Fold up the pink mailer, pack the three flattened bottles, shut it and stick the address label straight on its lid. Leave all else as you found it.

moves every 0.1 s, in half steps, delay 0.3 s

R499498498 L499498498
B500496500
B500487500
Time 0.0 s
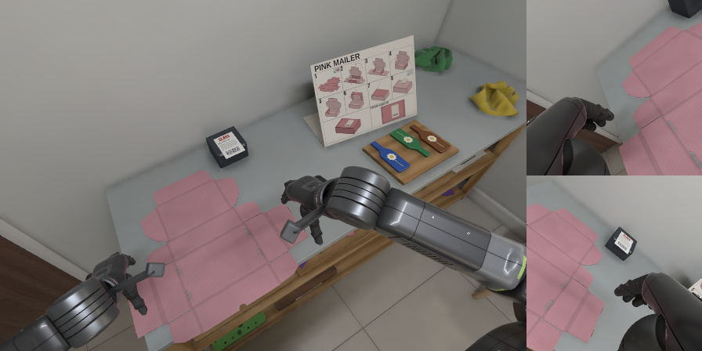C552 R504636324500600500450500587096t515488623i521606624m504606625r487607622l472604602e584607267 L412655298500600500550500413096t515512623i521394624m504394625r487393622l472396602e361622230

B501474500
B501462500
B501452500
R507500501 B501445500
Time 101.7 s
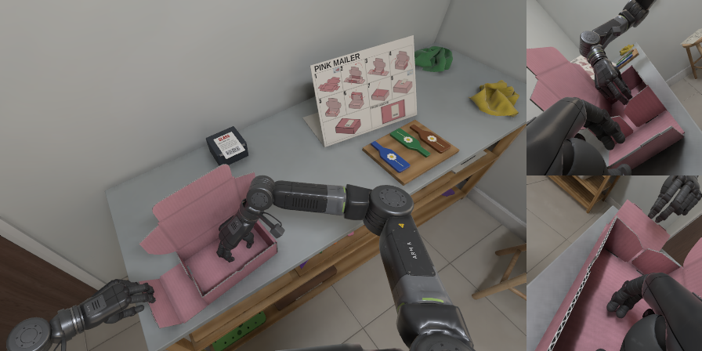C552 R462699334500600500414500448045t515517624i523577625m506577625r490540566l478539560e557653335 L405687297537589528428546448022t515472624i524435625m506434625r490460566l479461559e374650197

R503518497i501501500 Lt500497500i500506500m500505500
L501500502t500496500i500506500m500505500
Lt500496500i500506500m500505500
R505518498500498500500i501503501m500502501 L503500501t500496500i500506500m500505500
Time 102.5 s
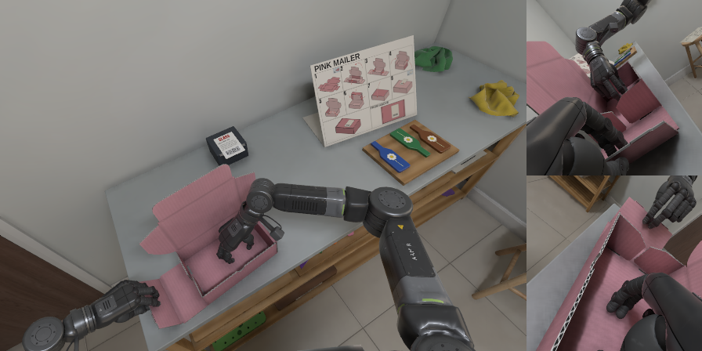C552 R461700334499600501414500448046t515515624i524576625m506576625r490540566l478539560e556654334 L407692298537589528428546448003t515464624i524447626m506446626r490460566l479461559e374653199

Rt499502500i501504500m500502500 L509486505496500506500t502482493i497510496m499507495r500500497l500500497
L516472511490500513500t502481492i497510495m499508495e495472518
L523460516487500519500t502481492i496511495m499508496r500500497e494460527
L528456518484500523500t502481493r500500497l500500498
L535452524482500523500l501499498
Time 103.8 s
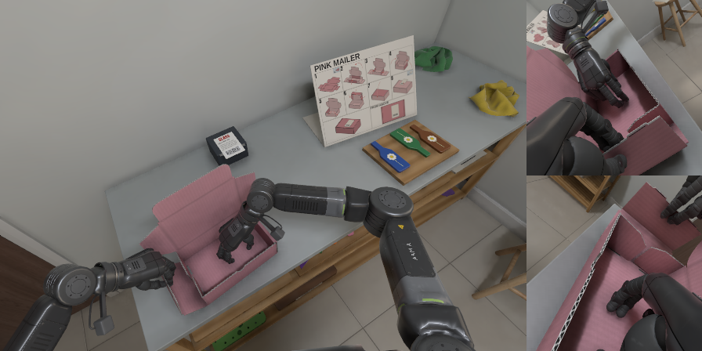C552 R461700334499600501414500448046t515516625i523577625m506578625r490540566l478539560e556654334 L422677309502600502419502441000t515461623i523449626m506448625r491459558l479459552e377632225

Rt499503500 L551502536483500525500e557464584
L545508532484500523500r500499499e554476572
R503518497i501505501m499500501 L536512526488500516500t501487496i498509497m500506497e546488558
L519506513495500504500t501495499i500503499m500502499e520498524
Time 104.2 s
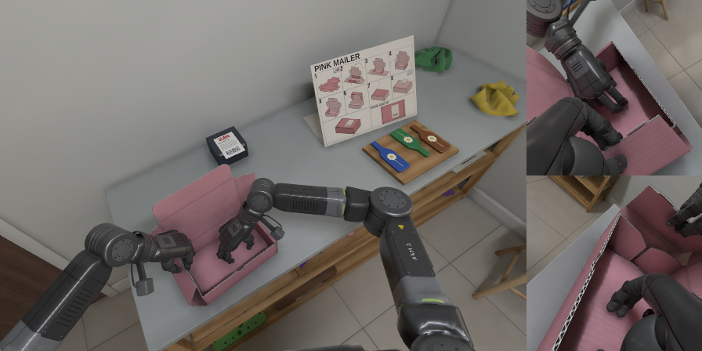C552 R461700334500600501414500448046t515516625i523577625m506578625r490540566l478539560e556654335 L431674315484598489421480442000t515462624i523448626m506448625r490458557l479459551e384625239

Ri501505500m500499500 L500496500504500494500t500501500i500501500m500499500r500501500
Rm500499500 L490488493508502488500i499500500m500498500
L487484490509502485500t500498499i499502499m500500499
Rt499502499m500499500 L484472488515500480500t500498499i499500499
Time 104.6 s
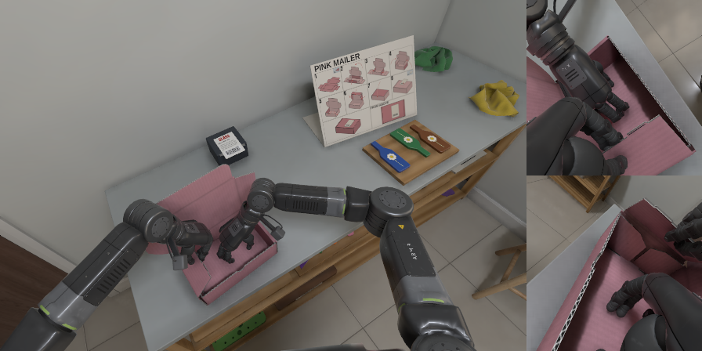C552 R462700334499600500414499448046t515517625i523577626m506579626r490540566l478539560e556654334 L437675320472594480424466444000t515463624i524447626m506448625r490458556l478458551e393621251

Rm500499500 L479460483521500473500t500501499i500497499m500497500
Ri500502500m500498500 L473454479523500468500t500509500i500486500m500488500r500501502l500501503
Ri500501500m500499500 L470456476521500469500t500505500i500493500m500493500
Rt500507500i500498500m500497500r500500499l500500499 L451472463520500471500t500507501i500492500m500492501r500501505e457530418
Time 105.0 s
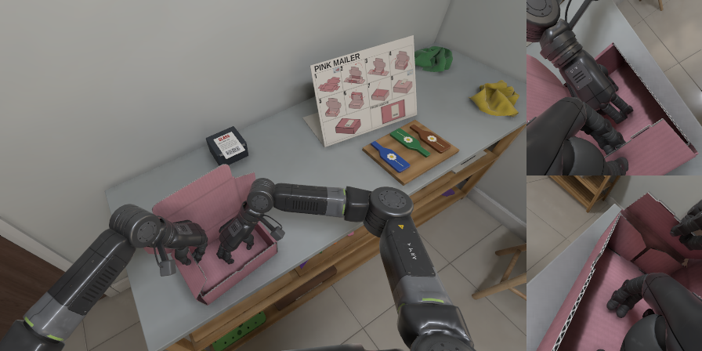C552 R461700334499600501414500448047t515516624i524579625m506578625r490540566l478539560e556654334 L436672319481597487421476443002t515465624i523447626m506447625r490459557l478458551e389623245

Rt501512499i499495500m500495499r500500497l501500497 L432488450519500474500m500497500l501502503e457536403
Rt501514499i499493500m500494499 L419506440519500474500t500509500i500492499m500492500l501502503e460546391
Rr500500497 L421516441516500473500t500513500i501488500m500488500r500500502l501501503
Rt501507500m500499500r500500497l501501498 L425526446515500476500t500516500i501484500m500484500r500500502l500500502
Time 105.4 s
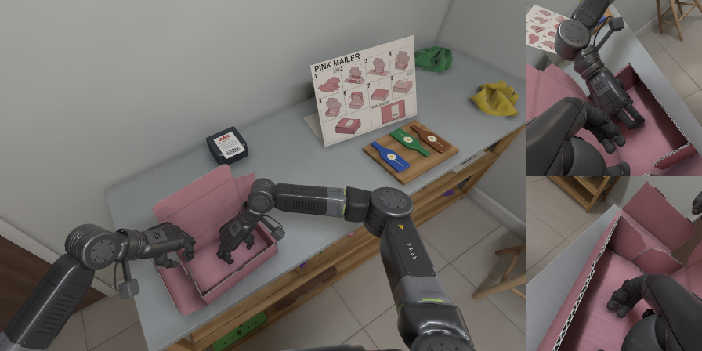C552 R461701334499600500414499448048t515516624i524579625m506578625r490540566l478539559e557654334 L430664315501600502419502441018t515471624i523438626m506438625r490460559l478459554e380628231

Rt500499500i500497499m500501500l501501498 L435530452514500478500t500510500r500500502l500500502
Rt500496501i500498500m500502501r500500497l500500498 L450528461512500484500t500504500i500494500r500500502l500500502
Rt500494501i500499500m500503501r500501498l500500498 L463522471510500487500r500500502
Rt499493501l500500499 L481512487
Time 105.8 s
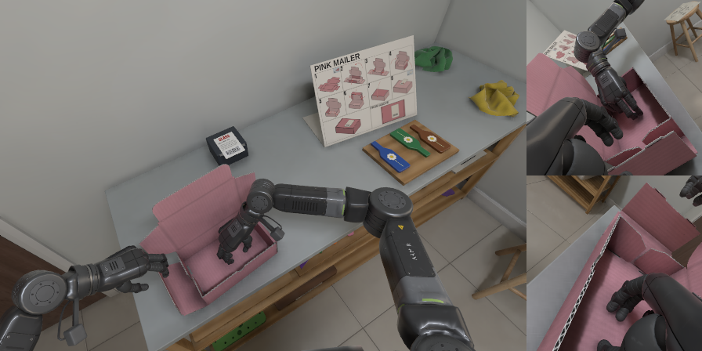C552 R461701333499600500415499448032t516527623i523576625m506572624r490540562l479539556e556654334 L415667304518597514422523442043t515484624i524425625m506425625r490460563l479461557e373637211

Rm500502500r500501501l500500501 L494504496
Rt499492501i500500501r500500502l500500502
Ri500501500m500502500r500500503l500500503
hold
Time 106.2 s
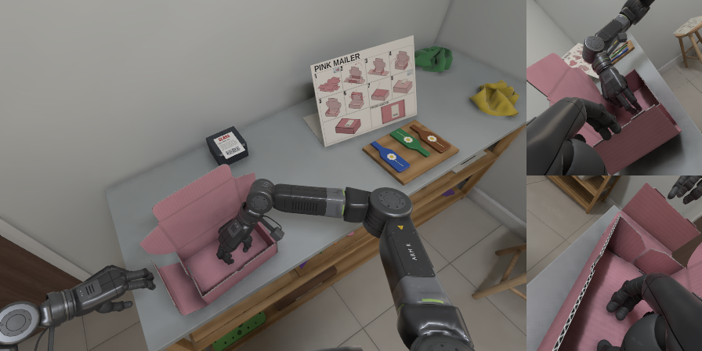C552 R461701333499600500415499448034t516526623i523576625m506574625r490541559l479540554e556654334 L407672298527594521424534444054t515488624i524419625m506419625r490460565l479461559e373643201

Rt500493501r500500502 L505518502501500497500
Rl501500501 L509554505504500494500e501520502
Rr500500502 L516564512507500490500
Rl500499501 L525540517511500486500
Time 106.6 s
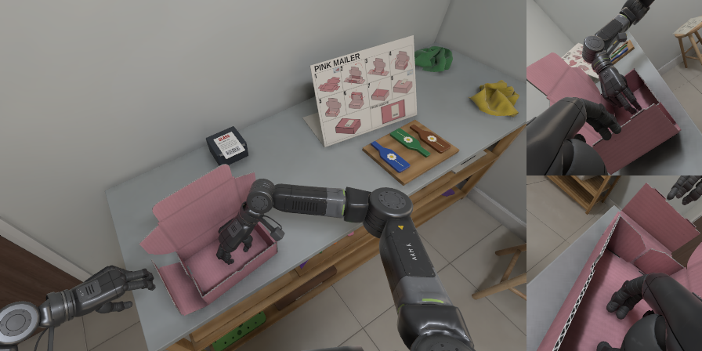C552 R461701333499600500415499448037t515525623i523576625m506576625r490541562l478540557e556654334 L407672298527594521424534444054t515488624i524419625m506419625r490460565l479461559e373643201

L535506524513500481500
Rm500501501 L539496524515500480500
L543496529516500477500
L551500536516500477500
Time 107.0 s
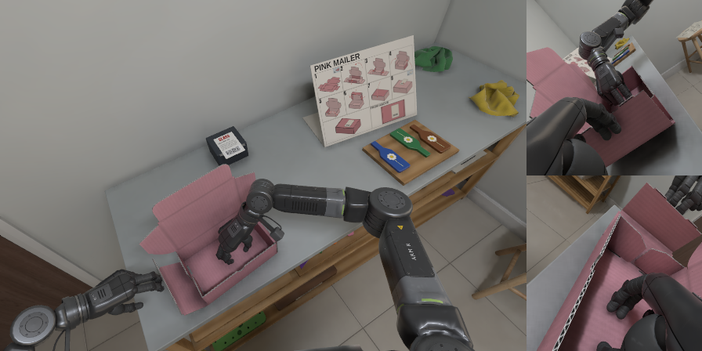C552 R461701333499600500415499448037t516524623i523576625m506576625r490541564l479539558e556654334 L410681301534590526427543447053t515488624i524419625m506419625r490460565l479461559e373648202

L558508542519500474500t500499500
Rl501500501 L562516545521500473500e525582532
L556520538m500501500e525572532
L550512533497500503500i500501500
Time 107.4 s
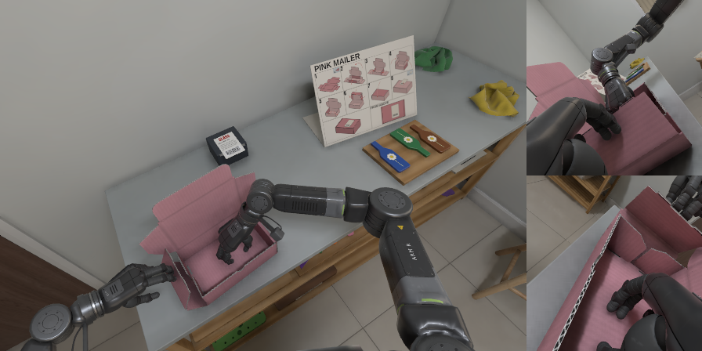C552 R461701333499600500415499448037t515524623i523576625m506576625r490541565l478539558e556654334 L418680306546582534434557451053t515488624i524420625m506419625r490460565l479461559e374654204

L536502526487500519500
L525500517485500524500
L516504511486500522500t500499500
L512506508485500520500
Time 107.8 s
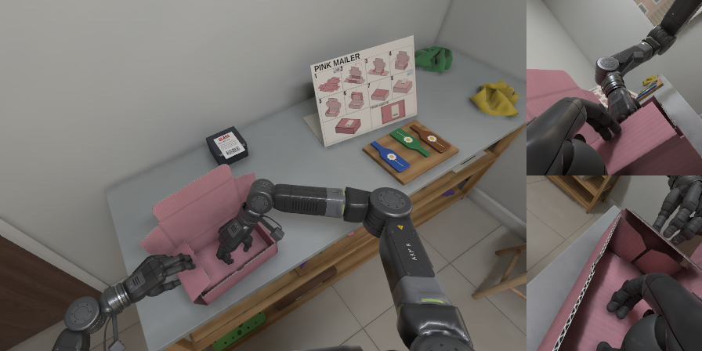C552 R461701333499600500415499448037t516524623i523576625m506576625r490541565l479539559e556654334 L430683315552576539439565455053t515487624i524420625m506420625r490460565l479461559e378662213

L514506507483500521500
L514508507482500523500t500498500
L509514505486500522500t500496500i500502500m500501500e500464524
L503522503494500511500t501492500i500504500m500503500r500499499l500500499e501486513
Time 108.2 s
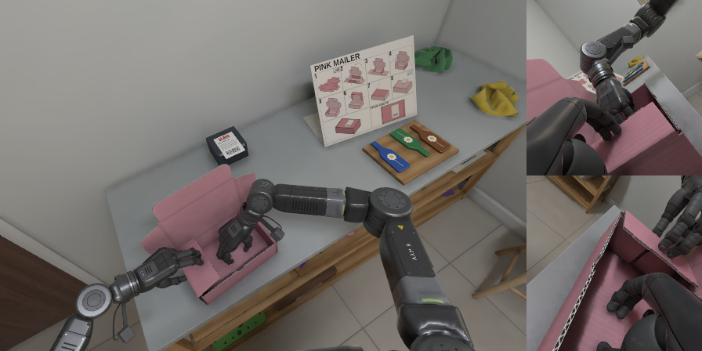C552 R461701333499600500415499448037t516524623i523576625m506576625r490541565l479539559e556654334 L432684316542585531431553450052t515487624i524420625m506420625r490460565l479461559e377657217

L499528498502500499500r500499498l500499498
L498530496507500490500t500493499i500504499m500504499
L499532498507500490500r500500498
L503534501t500494499i499505499m500504499l500500499
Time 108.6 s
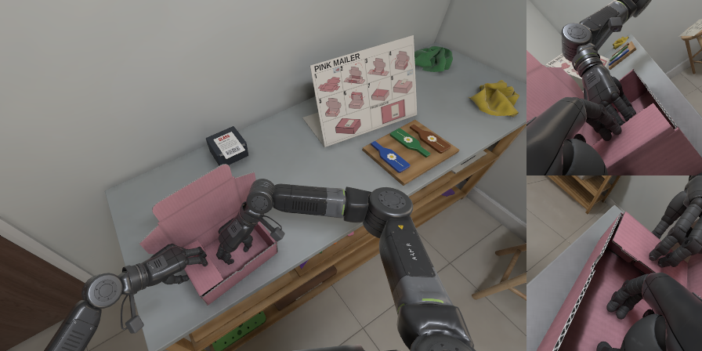C552 R461701334499600500415499448037t516524623i523576625m506576625r490541565l479539559e556654334 L433687317531592523425539446049t515485624i524422625m506420625r490460565l479461559e377651222

L506532504499500503500m500503500r500500498l500500498
L508536503491500510500m500501501
L511538504486500513500t500497500i500501500l501500500
L513540505484500514500t499500500i501498500m500499500r500500502l500500501
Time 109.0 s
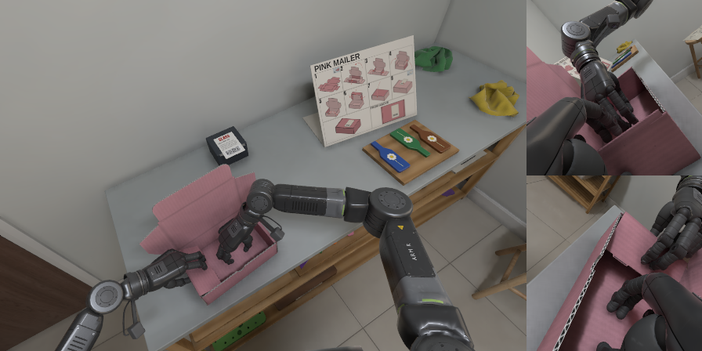C552 R461701333499600501415499448037t515524623i523576625m506576625r490541565l479539559e556654334 L433692317535590527427544448043t515482624i524424625m506424624r490459562l478460557e378656219

L514538507485500511500t500501500i501497500m500498499r500501504
L513536505486500508500i500497500r500502504l500500501e505490526
L512532503489500505500t500499500i500498500
Lm500499500r500501505
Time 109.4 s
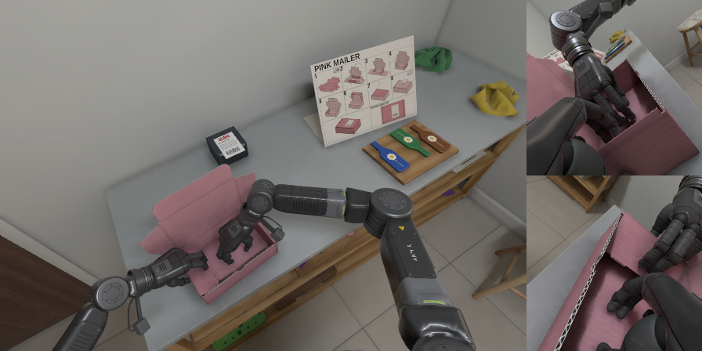C552 R461701333499600501415499448038t515523623i523576625m506576625r490541565l479539559e556654334 L433693318526594523424535445043t515484624i524426624m506425625r490457556l479460556e378653223

L508516499496502495500i500499501m500499501r500502512l501501503
L503492497498502490500t501484499i499506500m500505500r500502510l501500502
L496482491501502488500t502470494i499513498m500512497r500501507l501500499
L487484486503502488500t503461489i498518496m500517495r500499501
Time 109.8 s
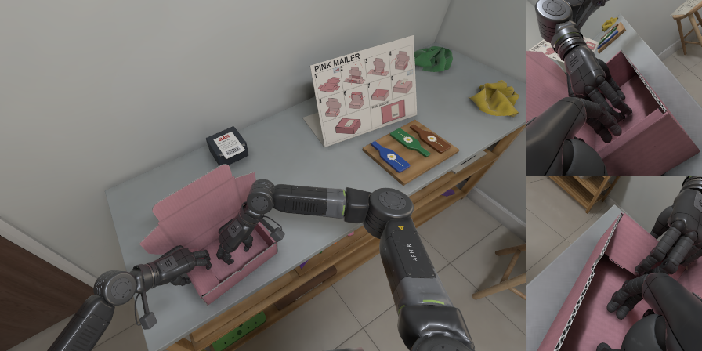C552 R461701333499600501415499448038t515523623i523576625m506576625r490541565l479539559e556654334 L434695318520596519422527443049t515487624i524423625m506423624r490458554l478460557e378649226

L488500488504502489500t503466490i499513498m500511497r500499497
L497518493t502476493i499509499m500507499l501500498
L504528500t501491498i500503500m500502501r500499497l501499498
L508538503t500496500i501499501m500498503l500499498
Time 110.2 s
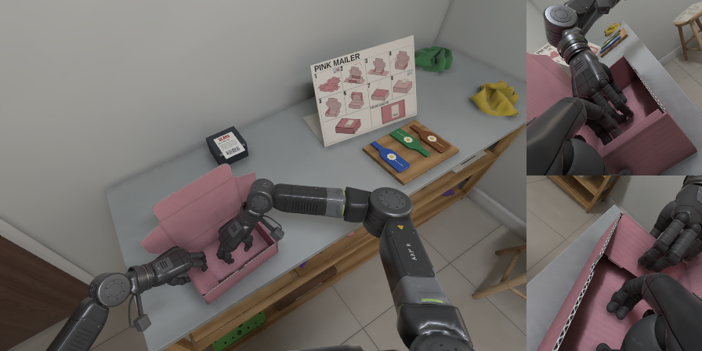C552 R461701334499600500415499448038t516522623i523575625m506575625r490541565l479539559e556654334 L432693317524595520423531444027t515475623i523432623m506433622r490459562l479461557e377651223

L510540502t500498500i501497501m500497502r499499498l500500498
L507540501t500500501i501496501m500496501l500500498
L506534499t500490498i500502500m500502499r500502500l500499498
L504522498t502477492i499509497m499509496e501502502
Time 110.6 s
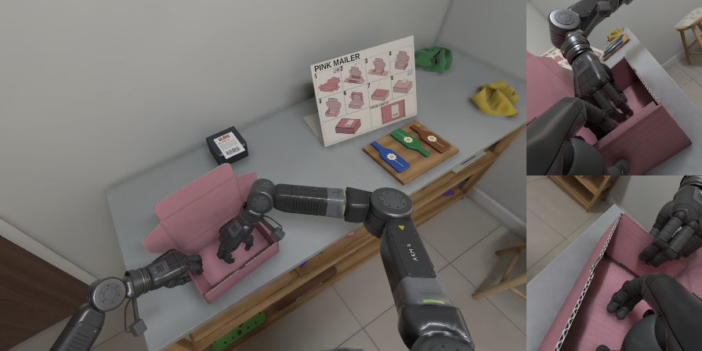C552 R461701334499600501414500448039t515521623i523575625m506575625r490541565l479539559e556654334 L432693317526594523424535446019t516470623i523436624m506436624r490456558l479460554e377653222

L503510497t503469487i498514495m499513495l500499499
L503498497i498512496r500501500
L504492498t503468487i499510498m500508498r500501499l500500499
L504492498t504467487m500506499
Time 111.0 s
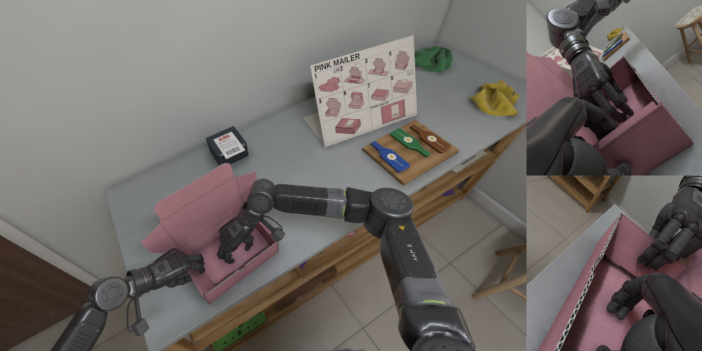C552 R461701334499600501414500448040t515520623i523575625m506575625r490541565l479539559e556654334 L432694317526594522423534446017t516471623i523438623m506438622r490456557l478459552e377652222

L504492498498498496500t504467486i499507499m500506499
Lt504466485i499508498m500508498
L504492500i499511496m500510496
L504492498t504467484i499512495m499511495
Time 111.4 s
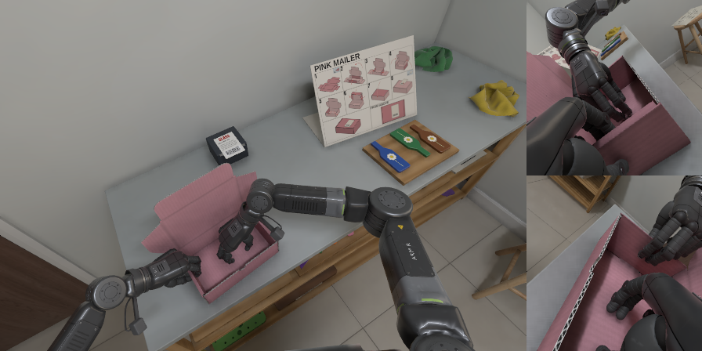C552 R461701334499600501415500448040t515520623i523575625m506575625r490541565l479539559e556654334 L431693316526594521423533445006t515466623i522445622m506445621r490456557l478459552e377651222

L504494498499500498500t504467484r500500499
L502494499
L501492497
L499492498500500500500
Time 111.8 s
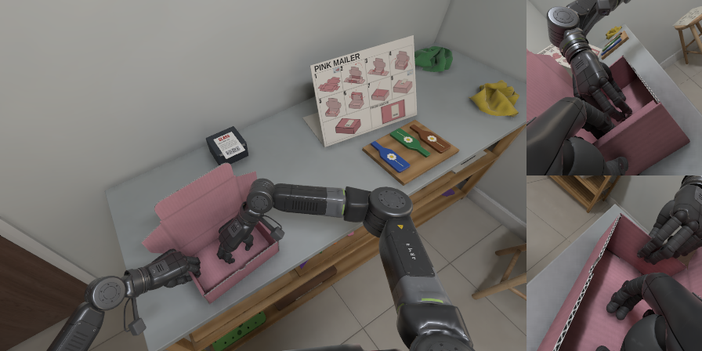C552 R461701334499600501415500448040t515520624i523575625m506575625r490541565l479539559e556654334 L431693316526594520424533445004t515465623i523445624m507445623r490457557l478459551e377651221

L499494498
hold
hold
hold
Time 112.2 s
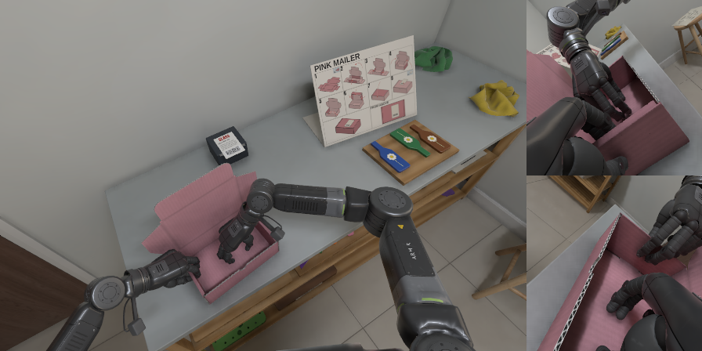C552 R461701334499600501415500448040t515520623i523575625m506575625r490541565l479539559e556654334 L431693316526595519423532445004t515464623i524445624m505444623r490456557l478459551e377651221

L502500499t503474489i497510496m500509496l500499499
L503504501t503478491i498507497m501507497
L504510500t502481493i498506498m501505498
L504514500t502484494i499504498m500504498l501500500
L507518501t502485495i500503499m500503499
L507524501t501486496
L507528501497498499500t501487496i500502499m500502499
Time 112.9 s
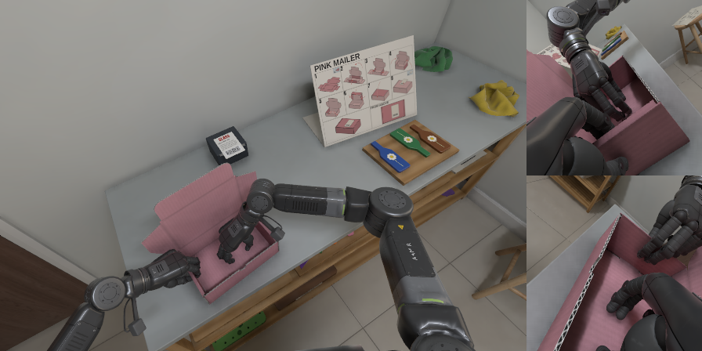C552 R461701334499600501415500448040t515520623i523575625m506575625r490541565l479539559e556654334 L431693316526594520423533445005t516465624i523445624m506444623r490456556l477458550e377651221

L509532500t501488496
L510536502i499502500m500501500
L510540502
L510540502t500489497
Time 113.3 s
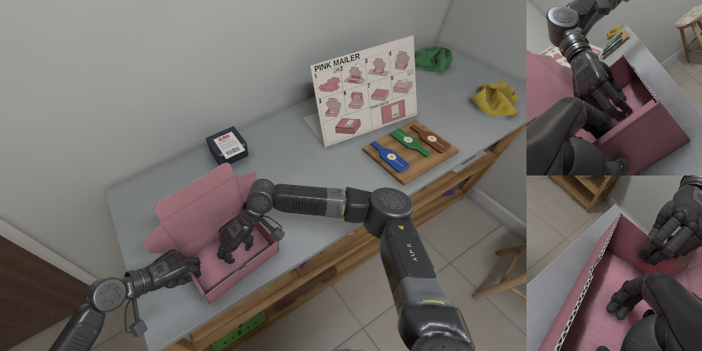C552 R461701334499600501415500448040t515520624i523575625m506575625r490541565l479539559e556654334 L431694316525594522424533444006t516466624i523444624m506444623r490456556l478458551e377652221

hold
Li500501499
hold
hold
L512528501t500494499i500501500m500501500
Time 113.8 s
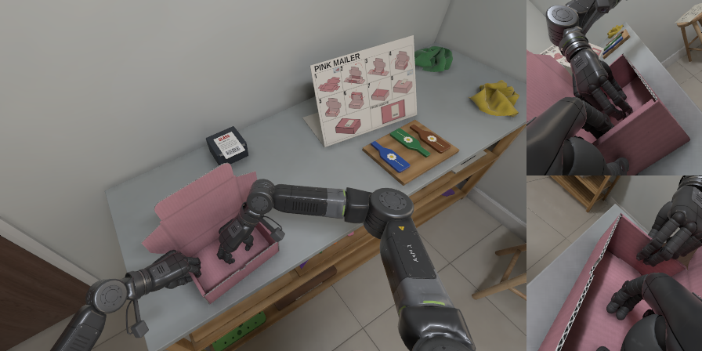C552 R461701334499600501414500448040t514519624i523574624m506575625r490541565l479539559e556654334 L431694316525594523424533444006t516466623i523444624m506444624r490456556l478458551e377652221

L512518501t500499500i500500501m500500501
L509508500t500501500i500499500m500499500
R504512500 L509498500t500501500i500498500m500498500
R504488500t500496501i500504501m500503501r500499501 L509490500494502501500t500501500i500497500m500497500r500500501e500484509
R504456500t500494501i500505501m500505501 L506480499494500505500t501497499i499500500m500500499
R504416498t500493500i500506500m500506500l500500501 L505462498490500513500t501502499i500495500m500495500
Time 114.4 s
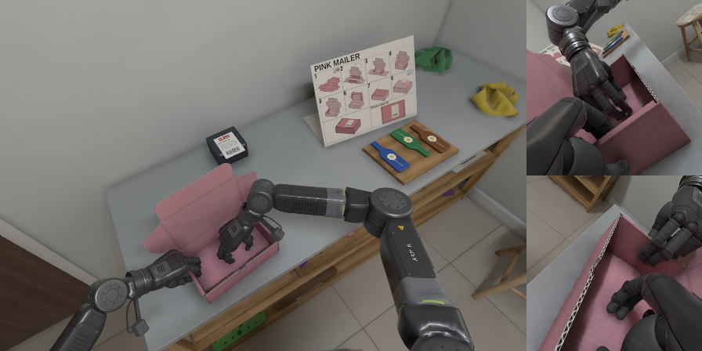C552 R461701334499600501415500448040t515520624i523574625m506575625r490541565l479539559e556654334 L431694316525594521424533444009t515468624i523444625m506444624r490456556l478458550e377652221

R505390496e496448506 L502442495488500516500t500510500i501487501m500487501r500502504l500500503
R512384497500502500500t500497500e501442506 L498414496490500513500t499516501i501482501m500482502r500501504l500501503
R523392503m500502500e511446504 L489400494496498506500t499502501i501496501m500496501r500502506l501502506
R553420511499506498500t500494500i500506500m500506500 L459406487500490500500t500502500i500497500m500497500r500500503l500501503
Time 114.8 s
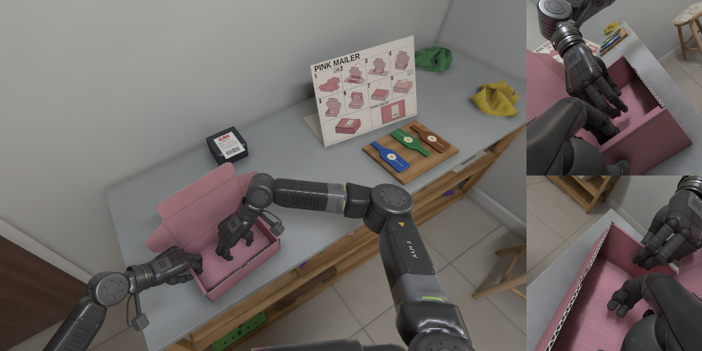C552 R462693334500600500415500448050t515514624i523580625m506580626r490540566l479539559e557651335 L432690316522596517423528443012t516469624i522442624m506442623r490456557l478458551e377647223

R583448515500510500500 L425426479501482497500t500505500i500494500m500494500l501502503
R607478520500514500500 L399450470501476497500i500491500m500491500r500500502l501501503e484484435
R614490519500514500500 L391464466502474499500i500493500l501501503e486488430
R615498521499514498500 L387472467502472499500e490492432
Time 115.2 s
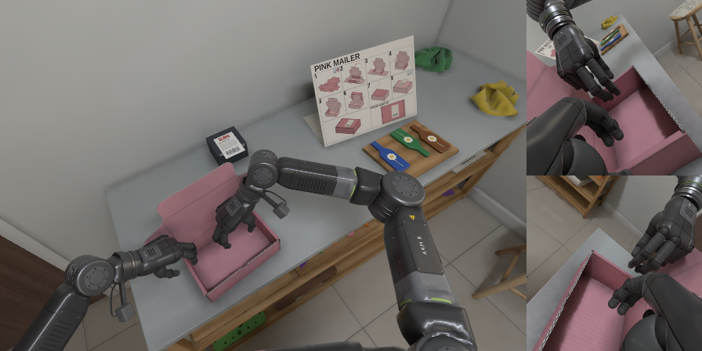C552 R468672335500600501413500450061t515509624i523585625m506585625r490540566l479539560e564640335 L427671315516598514424521439033t515478624i523430625m507429625r490458563l478460556e375636220

R615498521499512498500 L385474468501472497500r500501501l500500501e492496438
R615498521497512499500 L385474468501472497500
R613498522498514501500 L387476467502474499500r500501501
R615498521500514500500 L392474469502474499500r500501501
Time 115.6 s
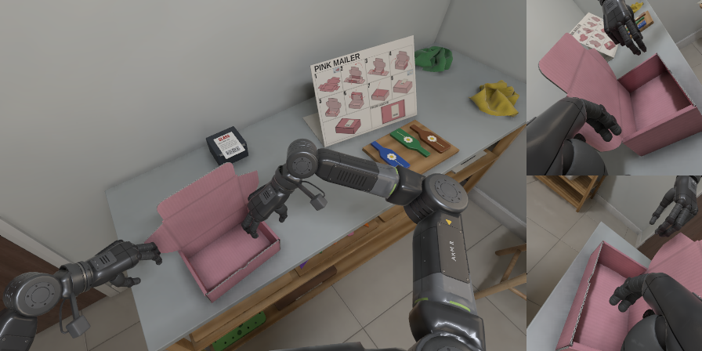C552 R487669339500600501409500458066t515506624i523588625m506587625r490540566l479539560e580640331 L408664309515597518435523428049t515485624i523421625m507421625r490458564l479461559e373634209

R615500517499514498500 L402476471502476499500
R616502510499514498500 L420480477502480499500
R614506504499514498500 L442486482500486500500e501492487
R615510497500514500500 L469492490500492500500
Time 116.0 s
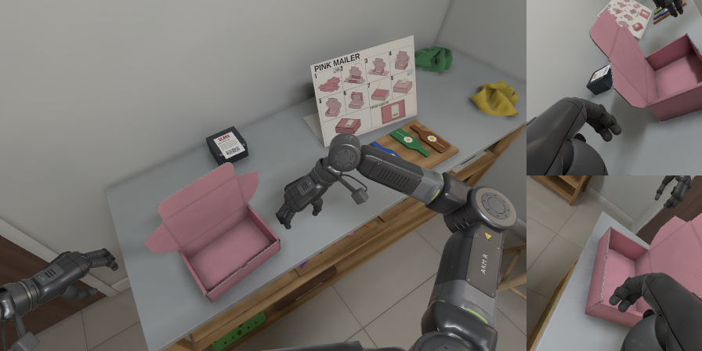C552 R513669344499600501405500467066t515506624i523588625m506587625r490540566l479539560e603640318 L383659303512597522451525417049t515485624i523421625m507421625r490460566l479461559e373634198

R615510493500514500500
R616510490500514500500 L499500498
R614510491499512498500
R614512491499512498500e543484420
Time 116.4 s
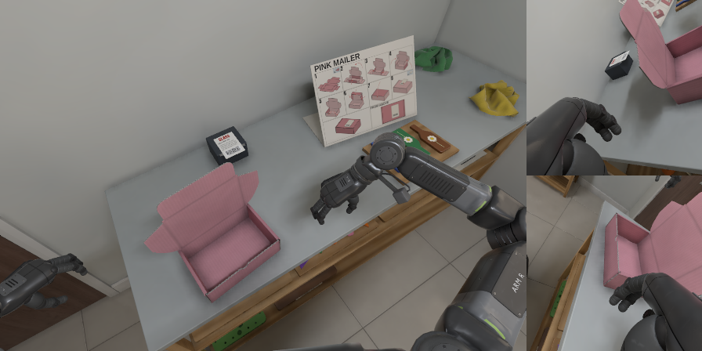C552 R532670344500600501403500476066t515506624i523588625m506587625r490540566l479539560e614638307 L373656300511597523458526413049t515485624i523421625m507421625r490460566l479461559e373633196

R614512491499514498500e536488423
R608510491500514500500
R599508491500512500500
R579508491499508498500
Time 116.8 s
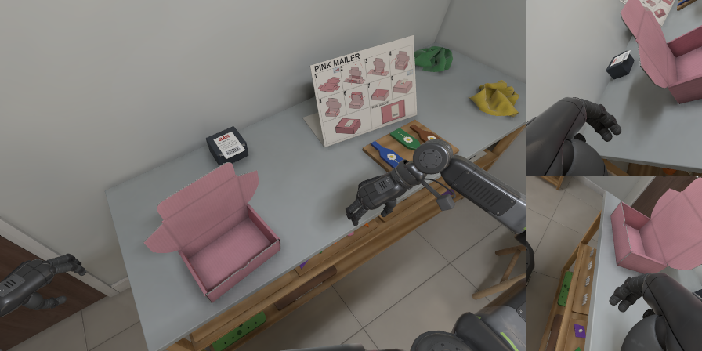C552 R558673343500600501401500486066t515506624i523588625m506587625r490540566l479539560e627634286 L373657300511597524459526413049t515485624i523421625m507421625r490460566l479461559e373634196

R560506493499508498500
R533502496
hold
hold
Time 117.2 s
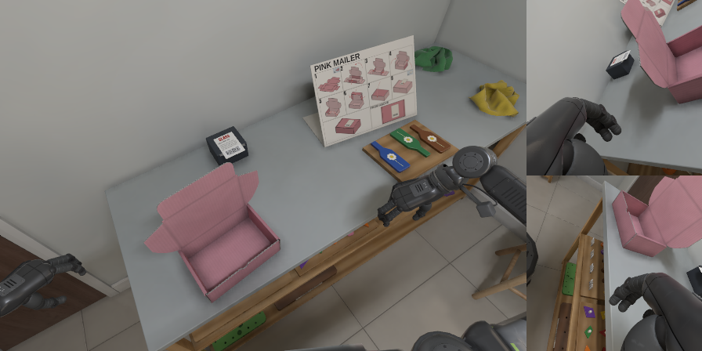C552 R576675341500600500400500493066t515506624i523588625m506587625r490540566l479539560e630632276 L373657300511597524459526413049t515485624i523421625m507421625r490460566l479461559e373633196

hold
hold
hold
L497498497
R497498497
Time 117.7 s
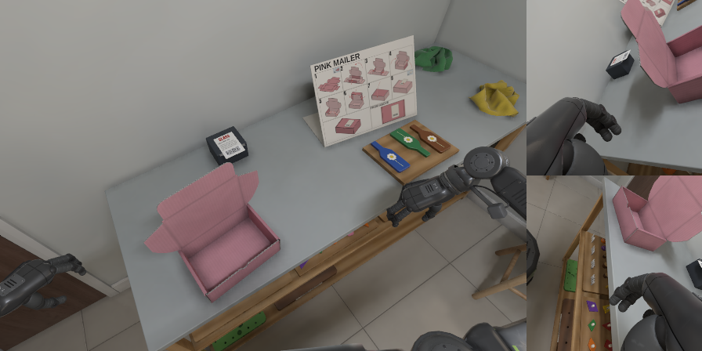C552 R579675341500600500400500495066t515506624i523588625m506587625r490540566l479539560e631632275 L373657300511597524459526413049t515485624i523421625m507421625r490460566l479461559e373633196

hold
R499498498
hold
hold
B500498501
